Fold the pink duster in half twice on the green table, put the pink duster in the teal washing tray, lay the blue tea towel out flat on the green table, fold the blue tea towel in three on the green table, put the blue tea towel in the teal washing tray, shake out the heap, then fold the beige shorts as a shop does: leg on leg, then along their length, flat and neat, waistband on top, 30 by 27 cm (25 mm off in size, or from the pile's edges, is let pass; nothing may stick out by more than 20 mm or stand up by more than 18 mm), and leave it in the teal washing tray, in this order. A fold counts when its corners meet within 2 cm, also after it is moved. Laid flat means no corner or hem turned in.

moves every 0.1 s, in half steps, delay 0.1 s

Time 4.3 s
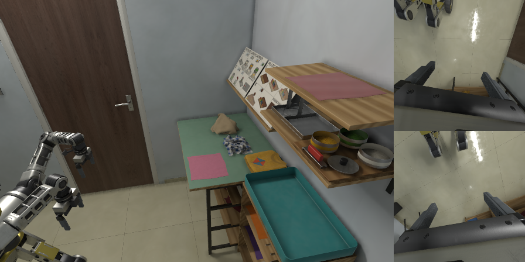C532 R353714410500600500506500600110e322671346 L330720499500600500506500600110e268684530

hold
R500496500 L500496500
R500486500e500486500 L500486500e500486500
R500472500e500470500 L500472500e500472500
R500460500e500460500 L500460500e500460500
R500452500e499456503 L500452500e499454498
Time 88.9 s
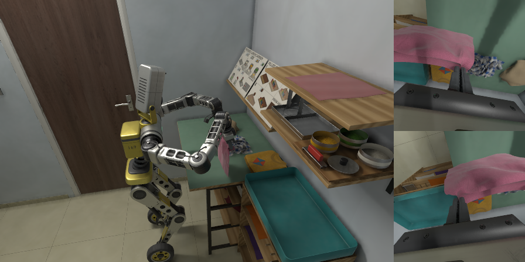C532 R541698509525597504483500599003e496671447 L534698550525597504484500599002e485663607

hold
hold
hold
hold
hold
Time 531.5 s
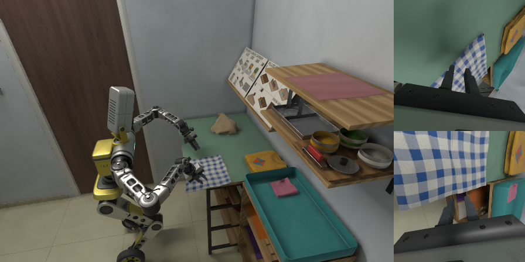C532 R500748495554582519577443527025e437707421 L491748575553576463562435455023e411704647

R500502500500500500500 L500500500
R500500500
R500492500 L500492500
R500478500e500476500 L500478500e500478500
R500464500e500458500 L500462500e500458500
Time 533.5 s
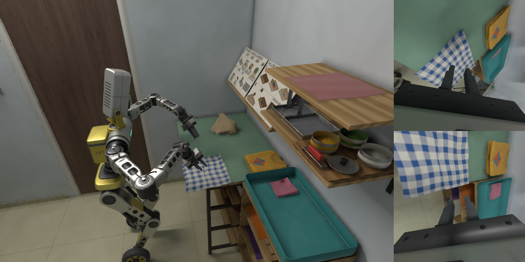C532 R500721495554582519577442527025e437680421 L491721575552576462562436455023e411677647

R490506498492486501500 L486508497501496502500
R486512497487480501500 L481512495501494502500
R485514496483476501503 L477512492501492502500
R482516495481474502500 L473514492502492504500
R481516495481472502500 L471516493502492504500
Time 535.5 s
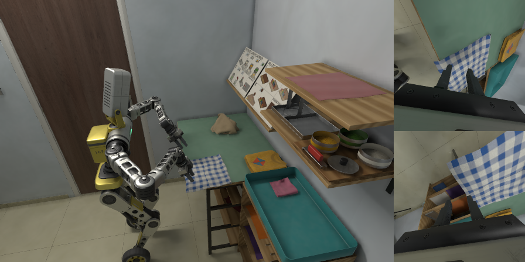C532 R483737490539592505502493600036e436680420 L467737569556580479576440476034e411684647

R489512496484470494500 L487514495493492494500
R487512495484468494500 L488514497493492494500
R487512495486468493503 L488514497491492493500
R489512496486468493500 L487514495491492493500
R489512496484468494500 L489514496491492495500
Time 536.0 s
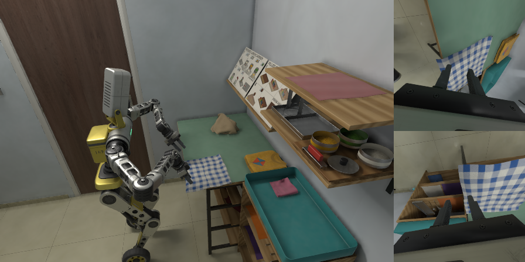C532 R480740489544590505473508596039e434681419 L464741568562575477574434487037e408689648

R489512496483468492500 L491514495491490495500
R489512496485468491500 L489514496493490494503
R489512496486468493500e491496493 L489514496493492494500
R489512496484468494500 L490514498491492495500
R490512498484468494500 L490514498491492493500
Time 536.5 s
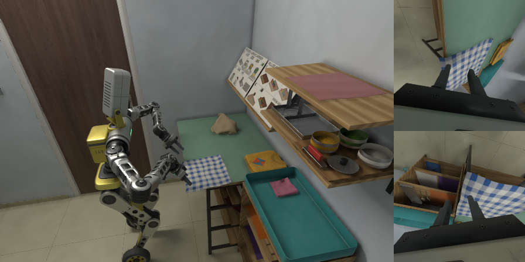C532 R477744488548587506446525581039e432682417 L461745566568570477571430498040e406696648

R490514498484470494503 L489514496491492493500
R489514496486470493500 L491514495493492494500
R490512498485468491500 L492514497493492494500
R490514498486470489500 L492514497495494493500
R490514498487472484500 L493514499497496493503
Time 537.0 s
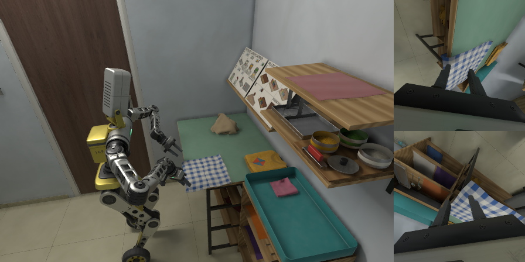C532 R474747487553585508428540557042e429683415 L459749565574564477567426509040e403702647

R489514496487474480500 L492514497499496492500e498516494
R490512498488476477500 L492512497500498491500
R488512498490476476500 L492512497503500492500
R487514499490474476503 L492512497503498492500
R488514498490474476500 L492512497502498490500
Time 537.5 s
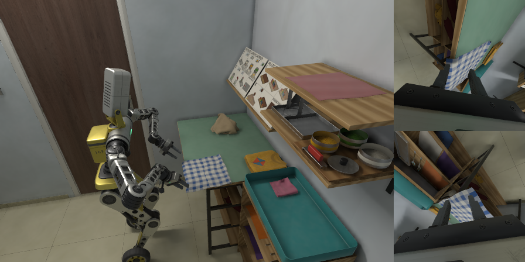C532 R471751487566574514427560533042e425686412 L457752565579558479561421510043e402707646

R488514498490476476500 L492512497502500490500
R489514500490476476500 L492512497503500492500
R489514500490476476500 L494514496503498492500
R492516501490476476500 L494516496500498491500
R494518502490474476500 L497516497500498491503
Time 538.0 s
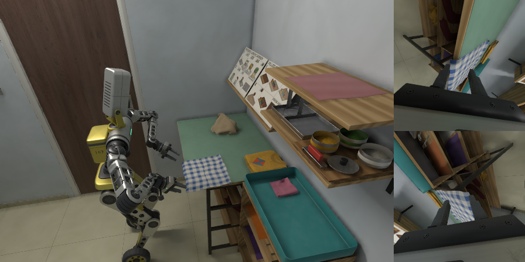C532 R468755486577559524437577509045e419689410 L455756564584551482554416509043e400712644

R496520502490474476500 L498518496503500492500
R499520503490476476500 L500518496502500490500
R501520506495486474500 L504518494504498483500
R505520511501496473500e518540516 L508520494504498479500
R506518513504500479500 L513516494504500479500
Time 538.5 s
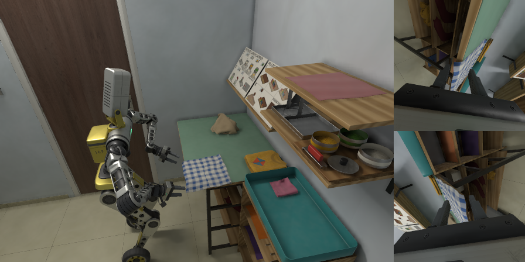C532 R468761487584543535457590493045e418693410 L455761562590541484543410507045e399718641

R505512511502500484500 L512510497504500483500
R502506506500500491500 L504506498
R501502502501500497500
L500500500
hold
hold
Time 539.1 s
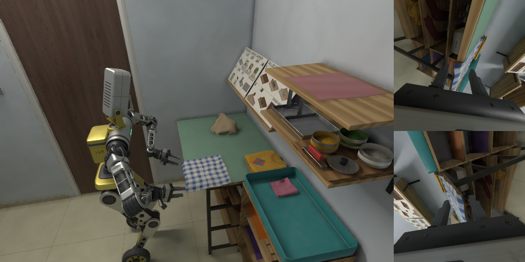C532 R468763489587533535466594495045e422700414 L456763562593533484534406506046e399722638

hold
R503502503 L504502500
R509502505 L511504500
R514502507 L514504498e512494497
R517502508 L517504499
R517502510 L519504498
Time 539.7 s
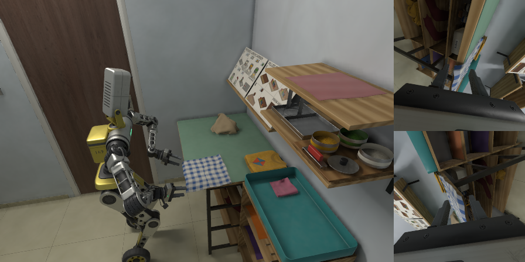C532 R471763491587533535466594495045e423700414 L459764562593533484534406506046e400722638

R519500509 L521502498500500500497
R522500510 L523500497500502500497
R521498508500500500487 L523498497500500500489
R514494507 L516494497500500500500
R508490503500500500473 L507488497500500500477
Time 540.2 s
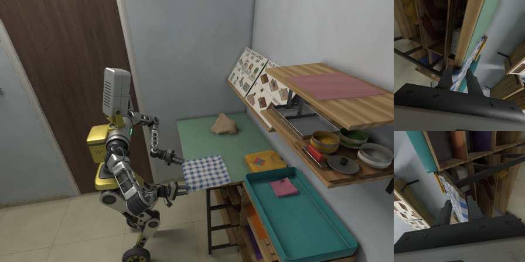C532 R476763493587533535466594495032e426701417 L465764561593533484534406506032e402721637

R501492502 L499490498
R496496500500500500490 L496496500500500500495
R495502498 L496502500500500500495
R496506500 L496506500
hold
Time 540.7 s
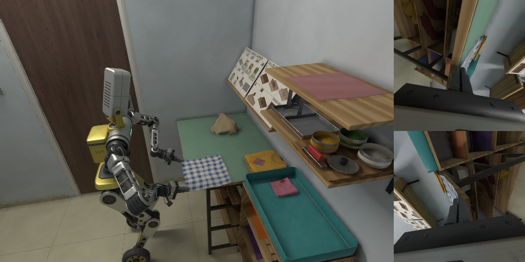C532 R476762493587533535466594495002e426700416 L465763561593533484534406506002e403721637

hold
hold
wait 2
R496494500499500503500 L497494499499500503500
R492488497499500507500 L493488499498500505500
R489484496498500512500 L488484498498500512500
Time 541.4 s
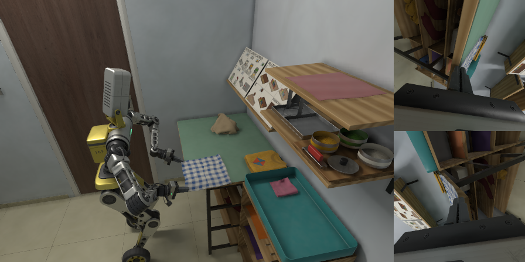C532 R475762493587535535465593494002e425700416 L464762560593534484535407506002e403721637

R484482498498500516500 L486482497498500516500
R481482497497500519500 L483482496498500520500
R479482496497500523500 L480482498497500523500e513476510
R481482495496500526500 L480480498495500524500
R483480496496500526500 L481480497495500524500
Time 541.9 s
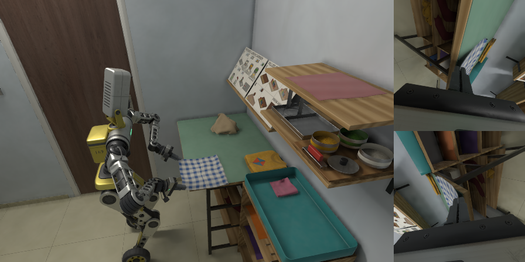C532 R470757492579551534449586492002e421694412 L459757560585549483551415509002e404717639

R484478498496500526500 L483480496496500526500
R484478498496500526500 L486478497496500526500
R488480497495500524500 L488478498496500526500
R490482498495500524500 L490480498496500526500
R493484499496500526500 L493482499495500524500
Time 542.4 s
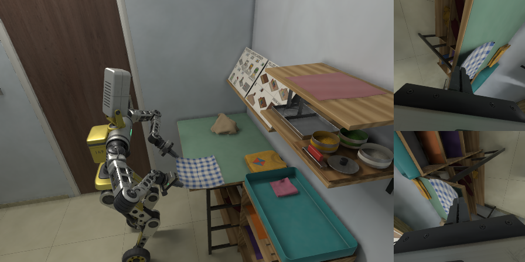C532 R466751492565569531431571489002e417687409 L455751559571568480570430512002e407710641

R496484500496500526500 L496484500495500524500
R494482501496500526500 L495484498496500526500
R496482500496500526500 L496482500498500525500
R502480499496500526500 L503478501497500523500
R512478502496500521500e521480508 L512478502496500521500
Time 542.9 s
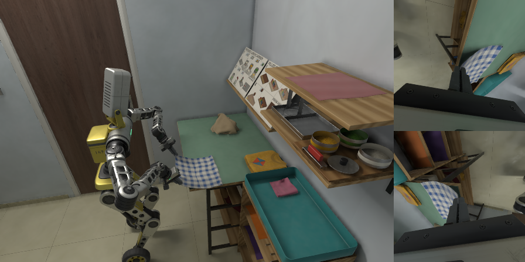C532 R465746491547583529416553486002e418682409 L454746559554581478584448514002e411702642

R517480504497500519500e524478511 L519480503497500519500e507482501
R521482504498500516500 L523482503498500516500e513474501
R526484504497500514500 L526484504497500514500
R527484506497500514500 L528482503497500514500
R527486506496500517500 L528486505496500517500
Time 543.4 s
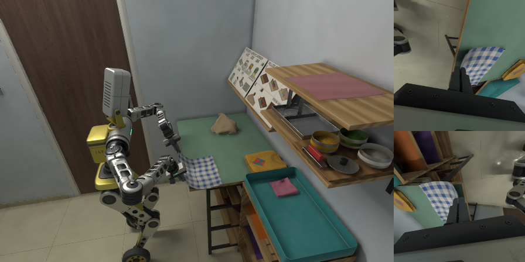C532 R471741492534590527409538485002e424678412 L460741560540588476591462515002e415695642

R528488503497500519500 L527488506496500517500
R528490503497500519500 L528488505496500517500
R528490503496500517500 L528490503496500517500
R528490505496502517500e530482524 L528490503498500516500
R528492505496502517500 L528492505498500516500
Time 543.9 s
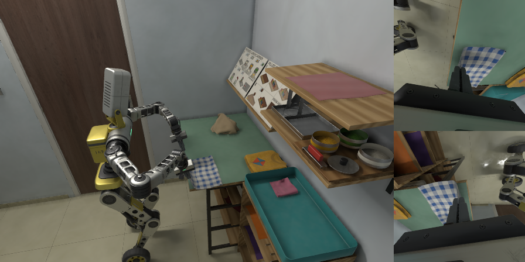C532 R479737494518595524404522484002e433675418 L468738561526593473596478516002e418692639

R526494504497500514500 L526494504498500516500
R521496504499500513500 L522496506497500514500
R517498504498500512500 L519496503498500510500
R514498503499500507500 L514498503498500505500
hold
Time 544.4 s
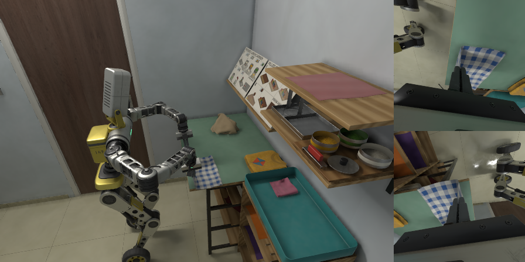C532 R485736495506597522402509484002e440673424 L474736562514595471598491516002e422691635

hold
hold
hold
L500500500501500502500
hold
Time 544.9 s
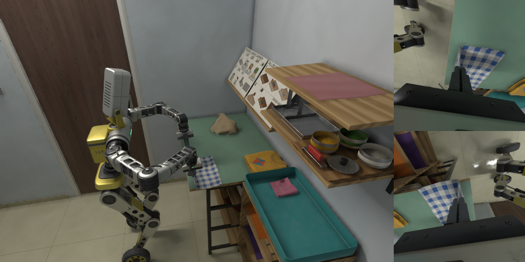C532 R485736495506597522402509484002e440673425 L474736562513595470598491516002e423691635

hold
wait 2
R507500501498500505500 L507502501500500504500
R514500503498500510500 L514502503500500509500
R521502504497500514500 L520500502497500512500
R523502503498500516500 L523500503496500517500
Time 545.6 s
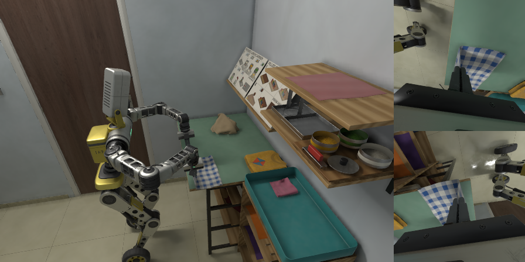C532 R487736495502598521401506484002e442673427 L476736562510595471599495516002e424691634

R528502505497500519500 L527502506497500519500
R530502504495500519500 L530502504497500519500
R530502504495500519500 L530502504497500519500
R528504505497500519500 L528504505497500519500
R526506504497500519500 L527506506497500519500
